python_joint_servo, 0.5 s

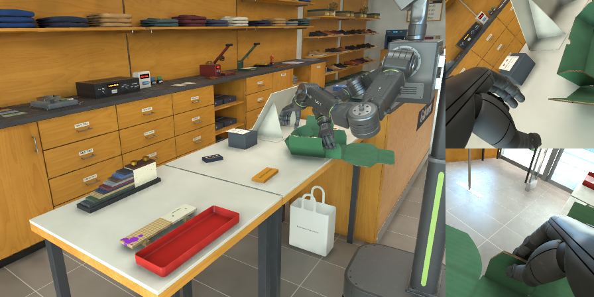R joints 58 17 -93 89 101 -55 -33, 325 80 861, -40 -4 -91, -16 99 2, 0, tips 13 31 105, 17 43 105, 3 44 105, -11 43 103, -24 43 92. L joints 6 60 -11 125 58 -59 6, 463 255 989, 12 -7 -99, -85 50 -14, 44, tips 13 -11 104, 17 -67 105, 3 -68 105, -10 -68 102, -23 -70 92. Torso joints 789. Base. Camera -145 1663 1372, 54 -78 -31, -83 -56 -3
right.servo_j([1.018, 0.302, -1.617, 1.551, 1.765, -0.958, -0.584])
right.gripper.move(0.000)
right.move_thumb(0.013, 0.031, 0.105)
right.move_index(0.017, 0.043, 0.105)
right.move_middle(0.003, 0.044, 0.105)
right.move_ring(-0.011, 0.043, 0.103)
right.move_little(-0.024, 0.043, 0.092)
left.servo_j([0.105, 1.039, -0.186, 2.177, 1.012, -1.027, 0.111])
left.gripper.move(0.044)
left.move_thumb(0.013, -0.011, 0.104)
left.move_index(0.017, -0.067, 0.105)
left.move_middle(0.003, -0.068, 0.105)
left.move_ring(-0.010, -0.068, 0.102)
left.move_little(-0.023, -0.070, 0.092)
torso.move(0.789)
base.move(0.000, 0.000, 0.000)

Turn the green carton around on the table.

right.servo_j([1.031, 0.308, -1.606, 1.569, 1.718, -0.884, -0.443])
right.move_thumb(0.016, 0.059, 0.090)
right.move_index(0.016, 0.027, 0.098)
right.move_middle(0.004, 0.037, 0.101)
right.move_ring(-0.010, 0.040, 0.101)
right.move_little(-0.022, 0.039, 0.091)
left.move_index(0.017, -0.068, 0.105)
left.move_middle(0.003, -0.067, 0.105)
